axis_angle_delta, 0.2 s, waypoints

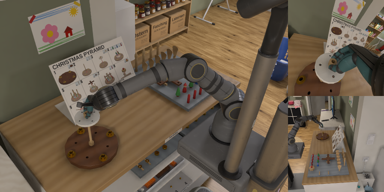R 440 438 206, 25 28 -93, 83 -56 5, 17, tips 13 24 104, 20 53 106, 5 53 105. Base. Camera -308 861 971, 56 -54 -63, -69 -72 1

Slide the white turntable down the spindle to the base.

position: -0.1 -0.1 -0.2; rotation: 0.97 -0.26 0.00 2.2; gripper: 0.2; thumb: 0.2 1.0 -0.2; index: -0.2 -0.9 -0.3; middle: 0.0 -0.2 0.0
base: 0.0 0.0 0.0
